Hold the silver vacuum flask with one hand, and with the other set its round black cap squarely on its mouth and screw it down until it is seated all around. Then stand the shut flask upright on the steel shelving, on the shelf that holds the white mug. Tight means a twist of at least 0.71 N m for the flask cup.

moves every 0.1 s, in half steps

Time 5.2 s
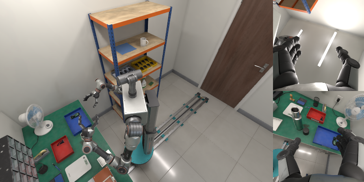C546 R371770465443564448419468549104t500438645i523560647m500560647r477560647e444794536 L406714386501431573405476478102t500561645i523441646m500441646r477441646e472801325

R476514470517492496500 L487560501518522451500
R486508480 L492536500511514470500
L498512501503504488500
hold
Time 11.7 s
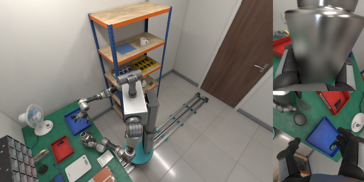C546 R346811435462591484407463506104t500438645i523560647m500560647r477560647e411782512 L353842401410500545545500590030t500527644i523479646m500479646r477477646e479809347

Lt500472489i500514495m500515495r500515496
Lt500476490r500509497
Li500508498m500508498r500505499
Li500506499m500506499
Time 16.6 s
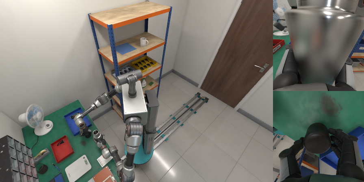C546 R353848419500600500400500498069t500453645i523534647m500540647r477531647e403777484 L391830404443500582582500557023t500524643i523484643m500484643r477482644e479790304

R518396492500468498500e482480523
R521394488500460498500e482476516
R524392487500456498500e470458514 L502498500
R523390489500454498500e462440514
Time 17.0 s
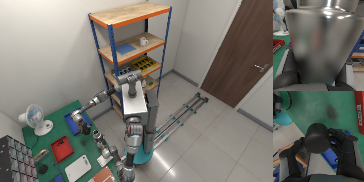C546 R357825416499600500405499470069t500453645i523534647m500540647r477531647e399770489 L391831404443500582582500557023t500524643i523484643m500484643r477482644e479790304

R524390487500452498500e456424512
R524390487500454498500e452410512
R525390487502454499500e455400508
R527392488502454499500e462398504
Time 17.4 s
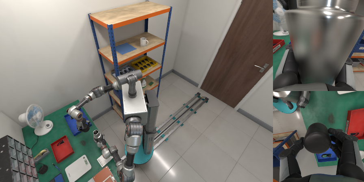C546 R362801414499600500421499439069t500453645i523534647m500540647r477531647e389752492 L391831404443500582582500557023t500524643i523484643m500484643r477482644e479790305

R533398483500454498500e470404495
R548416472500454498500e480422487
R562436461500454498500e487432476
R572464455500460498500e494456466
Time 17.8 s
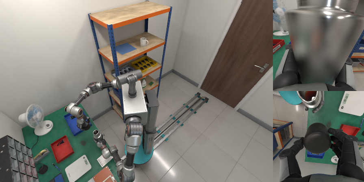C546 R372783408499600500446500416069t500453645i523534647m500540647r477531647e384734489 L391831404443500582582500557023t500524643i523484643m500484643r477482644e479790305

R571486457500468498500
R557496466500476498500
R538498476499484498500
R521500488
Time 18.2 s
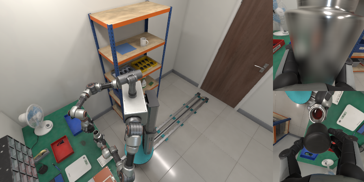C546 R385781400500600500463500407069t500453645i523534647m500540647r477531647e384732483 L391831404443500582582500557023t500524643i523484643m500484643r477482644e479790305

hold
R502500500500500500500
hold
R502498499
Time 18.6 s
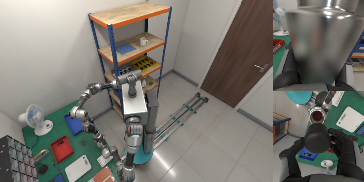C546 R386782400500600500464500407069t500453645i523534647m500540647r477531647e384733482 L391831404443500582582500557023t500524643i523484643m500484643r477482644e479790305

R512500494500498500500
R525502489500496500500 Lt500476490i500505499m500506499
R539504484500494500500
R543506481500492500500
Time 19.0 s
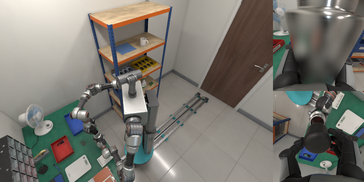C546 R389782398500600500466500406069t500453645i523534647m500540647r477531647e385733480 L391831404443500582582500557023t500524643i523484643m500484644r477482644e479790305

R537512484500494500500
R523520491500496500500
R511528496
R504532499
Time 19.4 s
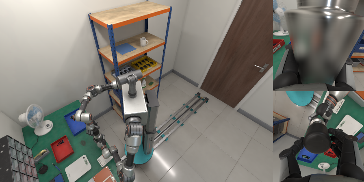C546 R396786395500600500470500405069t500453645i523534647m500540647r477531647e386735477 L391831404443500582582500557023t500524643i523484643m500483644r477482644e479790305

R502540500
R502548500
R501542502
R500532502
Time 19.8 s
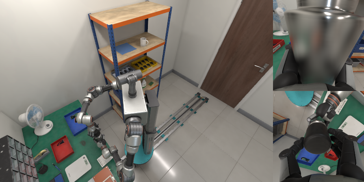C546 R396794395501600500470500405069t500453645i523534647m500540647r477531647e386740477 L391831404443500582582500557023t500524643i523484643m500483644r477482644e479790305

R500526502
R500522500 L500496500
hold
hold
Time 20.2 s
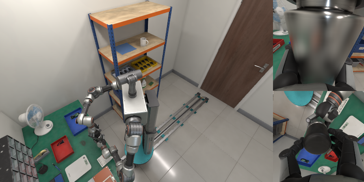C546 R396799395500600500470500405069t500453645i523534647m500540647r477531647e387742477 L391831404443500582582499557023t500524643i523484644m500483644r477482644e479790305

hold
R500502502500514500500t500518498i500491498m500492499r500491498
R500502502500530500500t500529495i500485497m500486498r500485497 L500494500496498501500
R500504502500548500500t500534493i500483496m500484497r500483496 L498496500496494501500
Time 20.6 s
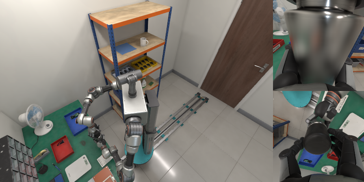C546 R396799395500600500460500408068t500454645i523533646m500539647r477531646e387742478 L391831404442500582582499558023t500524643i523484644m500483644r477482644e479790305

R500504502500564500500t500534492i500482496m500483497r500482495e505520505 L500496500496492499500
R500502502500580500500r500481496 L500496500496492499500
R499502504500592500500t500534493 L500494500496492499500
R499502504500598500500 L500496500496490499500
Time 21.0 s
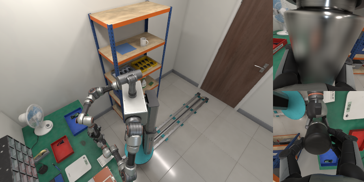C546 R395799395500600500417500444067t500454645i523533646m500539646r477531646e388746478 L390831404438500579579499562023t500524643i523483644m500483644r477482644e483793307

R501504504500598500500 L500496500496490499500
R501504502500598500500e507526504 L500496498498490500500
R501502502500600500500 L499496498498490501500
R501502504500600500500 L498496500496490499500
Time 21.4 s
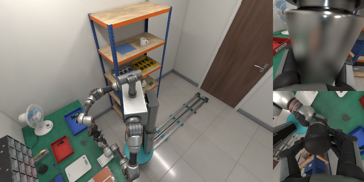C546 R396799396501600500401501515067t500454645i523533646m500539646r477531646e389750478 L390831403433500574574500567023t500524643i523483644m500483644r477482644e489796310

R501502504500598502500 L500496500496490499500
R503502503500598502500e503508503 L500496500498490500500
R504504501500598500500 L500496498498490500500
R504504501500598500500e503508503 L500496498498490500500
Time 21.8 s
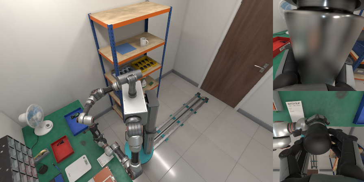C546 R396799397500600500429500571067t500454645i523533646m500539646r477531646e390752478 L389831403429500570570500571023t500524643i523484644m500483644r477482644e495799315

R504502501500598502500e497496503 L500496500499490498500
R502502500500598502500 L500496500499490498500
R502502500498598500500e504510501 L500496498499490498500
R502502499498600500500e500498502 L500496498499490498500
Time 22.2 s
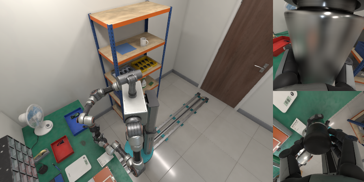C546 R397800397501600500504500600067t500455645i523533646m500539646r477531646e390753478 L389831403424500565565500576023t500524643i523484644m500483644r477482644e501802321

R502502499500600502500 L500496500499492498500
R502502499500598502500e500500498 L500496500499492498500
R502502499500598502500e498496500 L500496498499490498500
R500502498500598502500 L500496498499490498500
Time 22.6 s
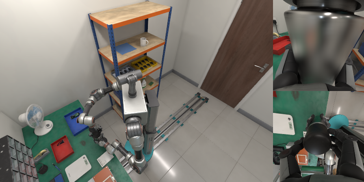C546 R397800396501600500563499578067t500455645i523533646m500539646r477531646e390752478 L388831402421500561561500579023t500524643i523484644m500483644r477482644e506804327

R500502498500598500500e500502498 L502498500499490498500
R500502498500598500500e499496498 L500496500499490498500
R499502498500598502500 L500496498497490497500
R499502496500598502500e503504497 L500496498497490497500
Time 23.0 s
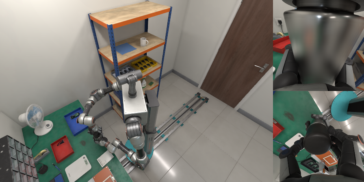C546 R397800395501600500600499506067t500455645i523533646m500539646r477531646e391753478 L388831401416500555555500584023t500524643i523483644m500483644r477482644e511806334

R499502496500600500500e499494496 L500496498499490498500
R499502498502600500500 L502496500499492498500
R496502499502596500500e501502496 L500498500497492497500
R496502499500590502500e498494500 L500496500497490497500
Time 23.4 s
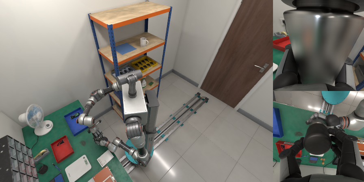C546 R397800395501600500579499438067t500455645i523533646m500539646r477531646e391753477 L387831401413499550550500587023t500524643i523483644m500483644r477482644e514807340

R498502500500582502500 L502498500497492497500
R498500500500570500500 L502496500496494499500
R498502500502558500500 L502496500496494499500
R498502500502546500500 L500496500497494497500
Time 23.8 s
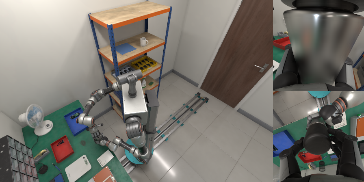C546 R397800395500600500538500407067t500455645i523533646m500539646r477531646e391754477 L387831401411500546546499589023t500524642i523483644m500483644r477482644e516808345

R498502500500538500500 L500496500497494497500
R498500501500532500500 L500496500496492499500
R500500502502526500500
hold
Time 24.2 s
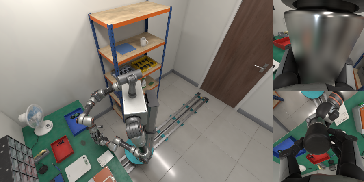C546 R396800395500600500519500402066t500455645i523533646m500539646r477531646e392756477 L387831400411500546546500589022t500523642i523483644m500483644r477482644e516808345

R500500500500510500500
hold
hold
R500502500502508500500t500526496i500487498m500487499r500485497
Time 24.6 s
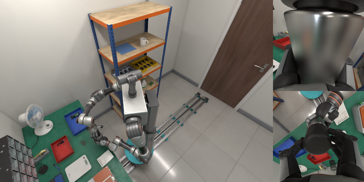C546 R396800395501600499518499402066t500455645i523533646m500539646r477531647e392756477 L387831400411500546546500589022t500523642i523483644m500483644r477482644e516808345

Rt500509500i500496500m500496500r500495500
Rt500499500i500501500m500501500r500501500
Rt500499500i500501500m500501500r500501500
Rt500499500i500502500m500502500r500502500 L501496502
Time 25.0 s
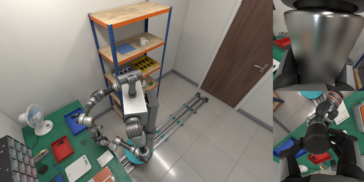C546 R396800395500600500516500401070t500452645i523534647m500540646r477532647e392756477 L387831400410500545545500590022t500523642i523483644m500483644r477482644e517808347

Rt500498500i500502500m500503500r500502500
Rt500495500i500507500m500506500r500507500
Rt500490500i500515500m500509500r500516500
Rr500515500
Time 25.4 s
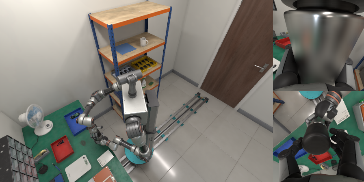C546 R396801395500600500515500401080t500448645i523541647m500545647r477539647e392756477 L387831400410500543543500590022t500523642i523483644m500483644r477482644e518808349

Rt500497500 Lt500478492i500507499m500507499r500506499
Rt500502500
Rt500504500i500501500
R502496500t500502500i500502500m500502500r500503500
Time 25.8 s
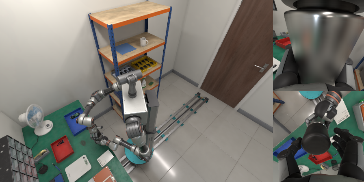C546 R396801395500600500515500401086t500446645i523550647m500550647r477549647e392756476 L387831400410500543543500590022t500523642i523484644m500483644r477482644e518808349

R502482500500498500500t500498500i500505500m500505500r500506500
R502464500500496500500m500505500
R502440500500496500500
R505428505500492502500
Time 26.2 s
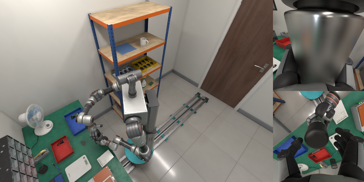C546 R396793395500600500517500401092t500444645i523554647m500554647r477554647e391752476 L387831400410500543543500590022t500523642i523484644m500483644r477482644e518808349

R529452527499476506500e481456522
R552488549496458507500e483472545
R564526560496450507500e493502556
R564556560496450507500e503526558
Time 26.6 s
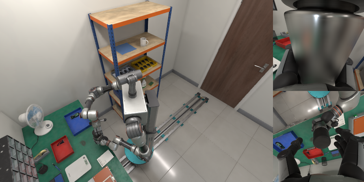C546 R405789403495600497542499409093t500444645i523554647m500555647r477555647e388747484 L387831400410500543543500590022t500523642i523484644m500483644r477482644e518808349

R558576552496456507500e512542554
R549586544499462506500e515544549
R542592539499466506500e521548544
R537596533497470503500e527556543
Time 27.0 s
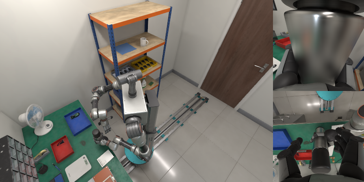C546 R415805412491599493565501424093t500444645i523554647m500555647r477555647e391757495 L387831400410500543543500590022t500523642i523484644m500483644r477482644e518808349

R532600530497476503500
R529600527499478504500
R527600525499480504500
R526602522497482503500
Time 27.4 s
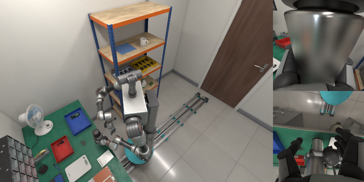C546 R422830419490599490579502439093t500444645i523554647m500555647r477555647e397768502 L387831400410500543543500590022t500523642i523484644m500483644r477482644e518808349

R524602522497482503500e525532524 L495490497
R523602524497482503500e518520512 L490482491
R522604521497482503500e517522508 L479470485
R520604519500484502500e525532506 L470456477
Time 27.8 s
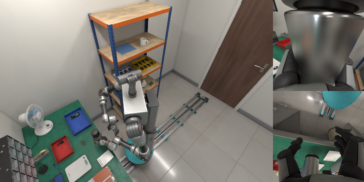C546 R427853424488598487587504451093t500444645i523554647m500555647r477555647e402774505 L385827399410500543543501590022t500523642i523484644m500483644r477482644e517808349

R519602517500486502500e530536503 L458432470
R519604517498486501500e531536499 L447412461
R517604516498488501500e531536497 L444398458499498496500
R515604516497488503500e533536491 L443388460
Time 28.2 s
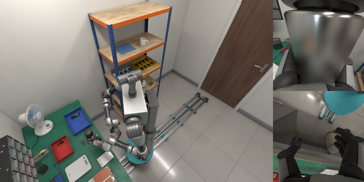C546 R431876427489598485592504460093t500444645i523554647m500555647r477555647e409782505 L374810391410500543543500590022t500523642i523484644m500483644r477482644e511810352

R515604516497488503500e534536487 L445382461
R517602514500488502500e537538482 L449378464
R515594514500488502500e536536479 L454376467500498500500
R513584513498490501500e534530479 L458374470
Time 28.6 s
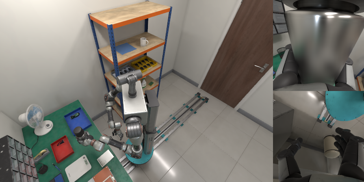C546 R434899430488598483595506469093t500444645i523554647m500555647r477555647e417790501 L362784383409500542542500591022t500523642i523484644m500483644r477482644e496812356

R510564509498492501500 L460372470
R507542506 L463370473499498498500
R503518503500498502500 L467370476t500479493m500508498
R501504502 L469370476
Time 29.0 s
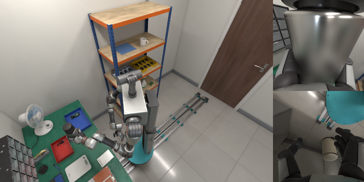C546 R436909432488598482596507472093t500444645i523554647m500555647r477555647e421794498 L354757377409500541541500591022t500523642i523484644m500483644r477482644e474809356

R500500500500500500500 L470368479
L472368479
R500498500 L473368482
L477368484
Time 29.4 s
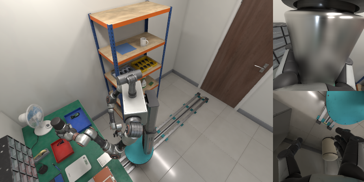C546 R436909432488598482596507472093t500444645i523554647m500555647r477555647e421794498 L347729372409500541541500591022t500524642i523484644m500484643r477483644e448799351

L479366485499498498500
L481364485
L483368486e408408473
L486376489e422410474
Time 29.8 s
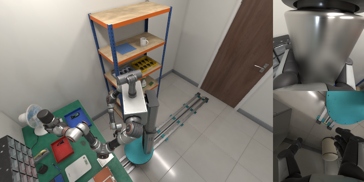C546 R436909432488598482596507472093t500444645i523554647m500555647r477555647e421794498 L342700369409501540540500591022t500524642i523484644m500484643r477483644e426780346

L490396491e439420482
L494420492e456434488
L497446495e473458494
L499464498e484476496
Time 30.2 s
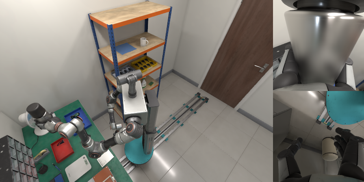C546 R436909432488598482596507472093t500444645i523554647m500555647r477555647e421794498 L340683367408501540540500592022t500524642i523484644m500484643r477483644e416765344

L500474500e488482497
L500476500e491484496
L500484500e493488496
Le499496498
